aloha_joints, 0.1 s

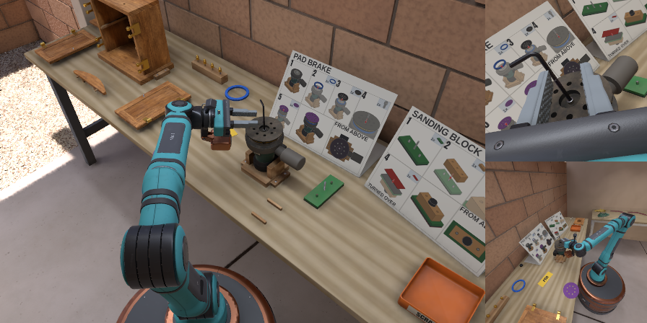R joints -39 -24 129 -83 87 -66, 468 48 252, 64 -75 -14, -76 -63 -16, 32. Base. Camera -327 -559 1084, 54 45 -71, 60 -80 -5
[-0.688, -0.422, 2.253, -1.445, 1.516, -1.153, 0.29, 0.000, 0.000, 0.000]

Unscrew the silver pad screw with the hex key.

[-0.650, -0.388, 2.084, -1.161, 1.661, -1.060, 0.29, 0.000, 0.000, 0.000]
